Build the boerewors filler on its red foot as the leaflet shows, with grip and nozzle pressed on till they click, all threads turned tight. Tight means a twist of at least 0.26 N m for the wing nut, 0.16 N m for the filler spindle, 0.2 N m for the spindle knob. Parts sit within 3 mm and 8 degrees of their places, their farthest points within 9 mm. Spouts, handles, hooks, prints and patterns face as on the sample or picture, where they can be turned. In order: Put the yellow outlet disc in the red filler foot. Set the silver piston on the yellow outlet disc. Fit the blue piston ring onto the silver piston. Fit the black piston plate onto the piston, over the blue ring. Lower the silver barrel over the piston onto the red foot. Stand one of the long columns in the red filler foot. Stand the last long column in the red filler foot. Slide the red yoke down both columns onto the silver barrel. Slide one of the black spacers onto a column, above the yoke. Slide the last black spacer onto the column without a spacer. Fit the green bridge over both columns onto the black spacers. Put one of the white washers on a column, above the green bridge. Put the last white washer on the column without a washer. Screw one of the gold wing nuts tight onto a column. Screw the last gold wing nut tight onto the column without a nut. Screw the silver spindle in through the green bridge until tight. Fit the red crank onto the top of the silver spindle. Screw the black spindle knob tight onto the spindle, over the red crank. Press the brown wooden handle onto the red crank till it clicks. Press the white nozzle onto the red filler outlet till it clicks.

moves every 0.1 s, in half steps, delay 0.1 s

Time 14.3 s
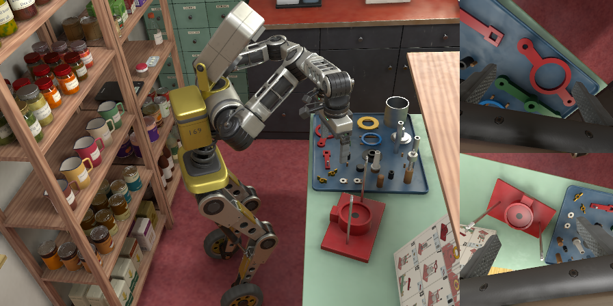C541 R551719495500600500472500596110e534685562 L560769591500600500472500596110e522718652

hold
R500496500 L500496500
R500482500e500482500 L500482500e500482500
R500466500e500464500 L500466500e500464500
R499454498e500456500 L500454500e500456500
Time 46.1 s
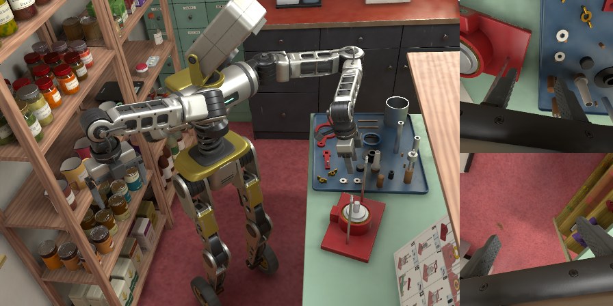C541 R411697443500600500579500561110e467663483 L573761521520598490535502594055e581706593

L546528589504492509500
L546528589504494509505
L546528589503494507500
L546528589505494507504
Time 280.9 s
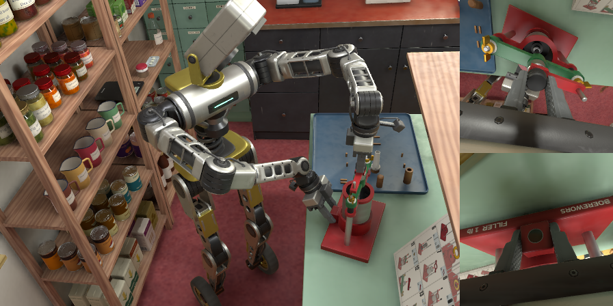C541 R554784487552582475544500590039e468710467 L567725480499600501462500407027e567681551

L502502499500612500500
L502502499500612500500
L501502497500612500500
L501502497500612500500
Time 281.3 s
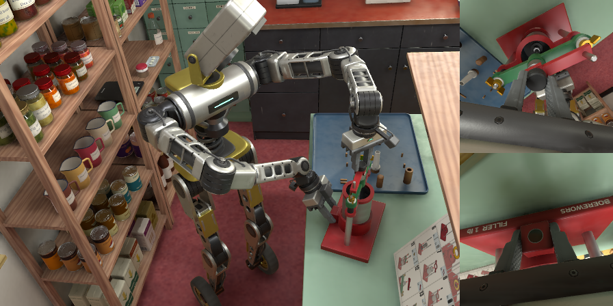C541 R554784487552582475544500590039e468710467 L567725480500600501410500457027e567682551

L501502497500612500500
L501502497500612500500
L501502497500612500500
L499500498500612500500
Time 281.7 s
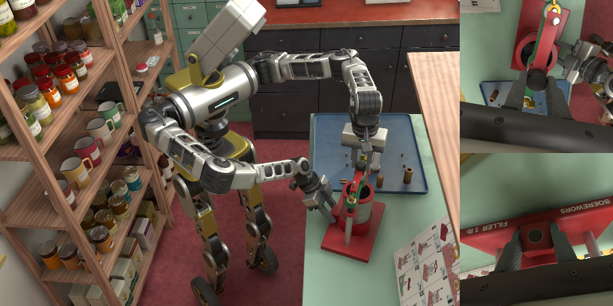C541 R554784487552582475544500590039e468710467 L567725480500600501413500549027e567684551

L499500498500612500500
L499502498500612500500
L499500498500612500500
L499500498500612500500e499498498
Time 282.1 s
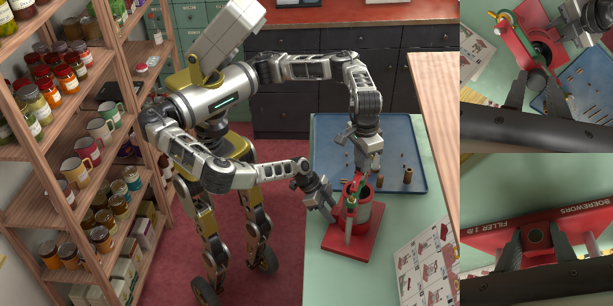C541 R554784487552582475544500590039e468710467 L568725480501600500479500598027e568685551

L497500499500612500500
L497500499500612500500
L497500499500612500500
L498502501500612500500
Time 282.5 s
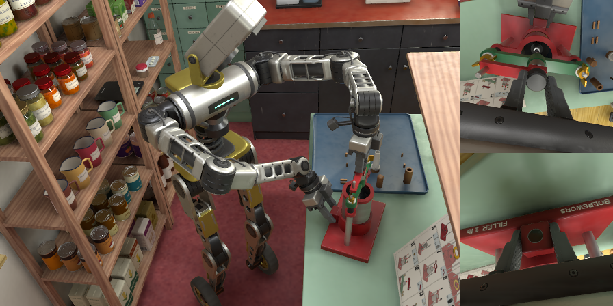C541 R554784487552582475544500590039e468710467 L568725480500600499560500580027e568686551

L498500501500612500500
L498500501500604500500
L500500500500564500500
L500500500500522500500
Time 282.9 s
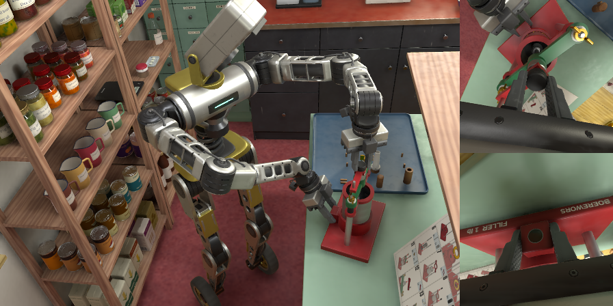C541 R554784487552582475544500590039e468710467 L567725480500600499599500515027e568687551

L500500500500504500500
hold
hold
L501500502500500500510
hold
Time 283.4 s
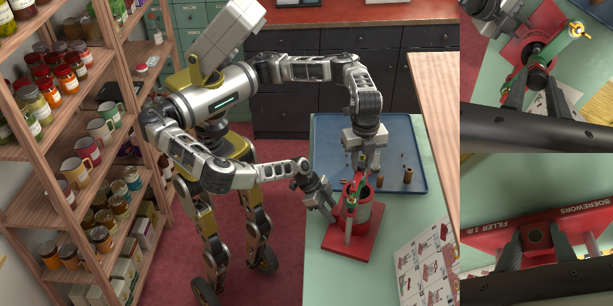C541 R554784487552582475544500590039e468710467 L567725480500600499599500511027e568687550

hold
hold
L499500498500492500500
L500500500500450500500
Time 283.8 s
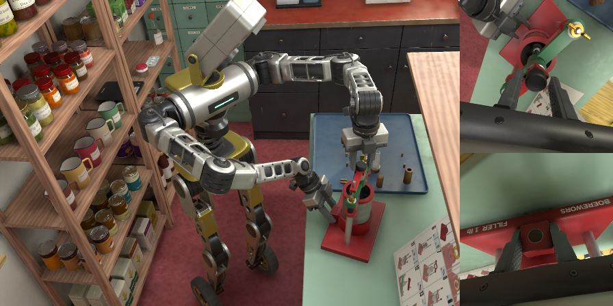C541 R554784487552582475544500590039e468710467 L567725480500600499599500511037e568687551

L500500500500406500500
L500500500500388500500
L500500500500384500500
L500500500500384500500e498490501
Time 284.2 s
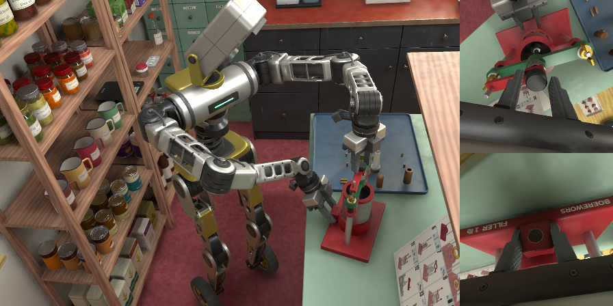C541 R554784487552582475544500590039e468710467 L567725480500600499577500564037e568687551

L500500500500384500500
L500500500500382500500
L500500500500382500500
L500500500500384500500
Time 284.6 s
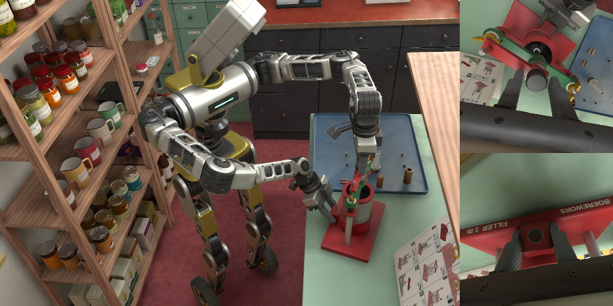C541 R554784487552582475544500590039e468710467 L567725480501600500499500600037e568685551

L500500500500384500500
L500500500500384500500
L500500500500384500500e498492501
L500500500500384500500
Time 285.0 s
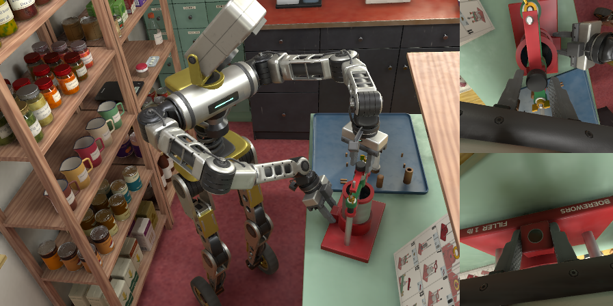C541 R554784487552582475544500590039e468710467 L567725480500600501422500562037e567685550

L500500500500384500500
L500500500500384500500
L500500500499382498500
L500500500500382500500e497486503
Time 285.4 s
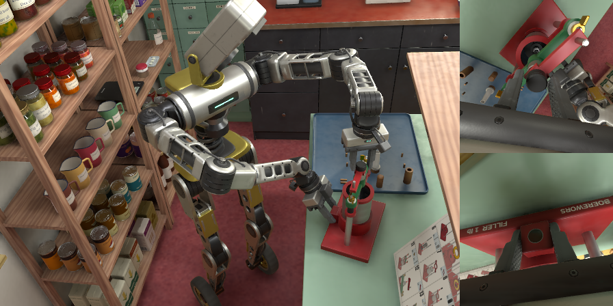C541 R554784487552582475544500590039e468710467 L567725480500600501402500479037e567683551

L498500501500384500500
L500500500500384500500
L500502500500384500500
L500500500500384500500
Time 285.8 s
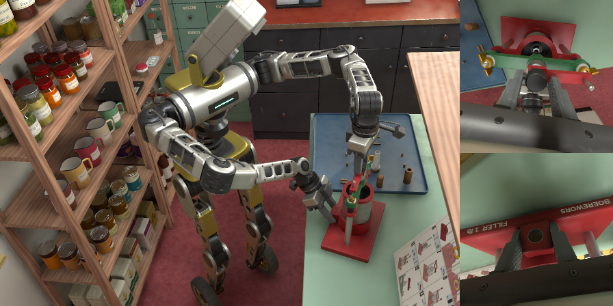C541 R554784487552582475544500590039e468710467 L567725480499600500455500411037e567681551

L500498500500384500500
L500500500500382500500
L500500500500382500500
L500500500500384500500
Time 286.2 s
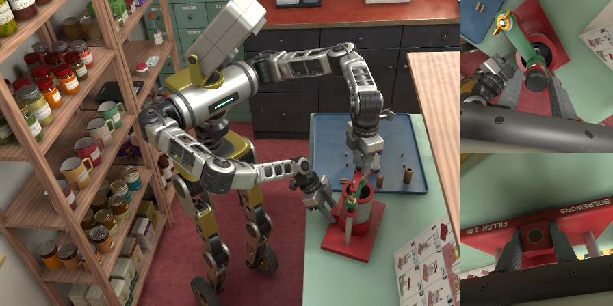C541 R554784487552582475544500590039e468710467 L567725480500600500541500409037e566679552

L500500500500390500500
L499500498500418500500
L500500500500450500480
L500500500500478500500
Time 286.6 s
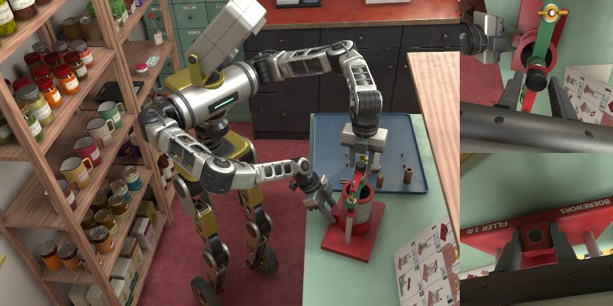C541 R554784487552582475544500590039e468710467 L567725480500600499593500463037e566678552

hold
hold
L500500500500508500500
L500500500500546500500
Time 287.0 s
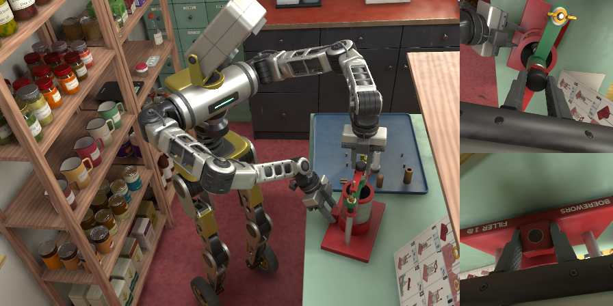C541 R554784487552582475544500590039e468710467 L567725480500600499596500472027e566678552

L500500500500588500500
L500500500500606500500
L500500500500610500500
L500500500500612500500
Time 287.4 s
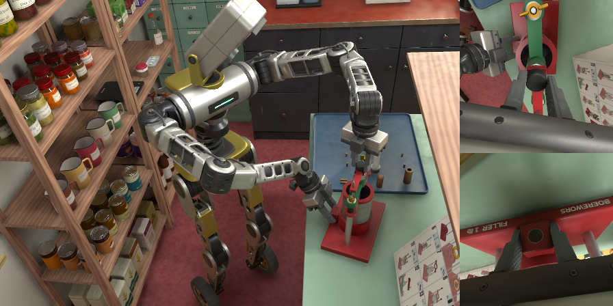C541 R554784487552582475544500590039e468710467 L567725480500600499567500426027e566679552

L500500500500612500500e500500500
L500500500500610500500
L500500500500610500500
L502500499500610500500
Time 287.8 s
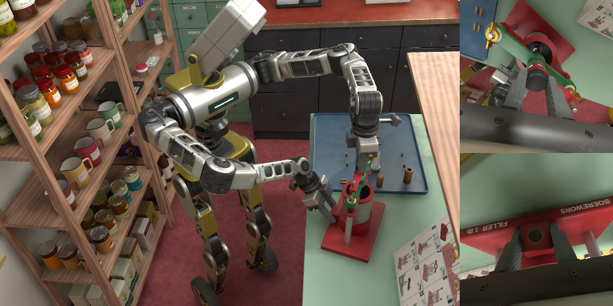C541 R554784487552582475544500590039e468710467 L567725480499600500490500401027e567680552

L502500499500610500500
L502500499500612500500
L502500499500612500500
L502500499500610500500
